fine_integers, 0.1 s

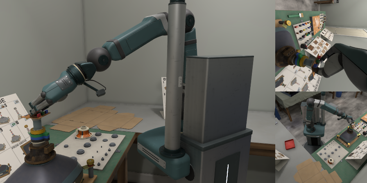R 87 562 287, 54 54 -65, -70 71 2, 8, tips 14 30 124, 15 63 125, 6 44 72. Base. Camera -579 631 473, 83 -51 -21, -52 -85 0
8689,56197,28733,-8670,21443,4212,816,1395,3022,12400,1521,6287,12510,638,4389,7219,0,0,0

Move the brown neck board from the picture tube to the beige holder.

8689,56215,29016,-8663,21448,4205,0,1795,5822,11200,2021,3387,11210,638,4388,6919,-15,0,0
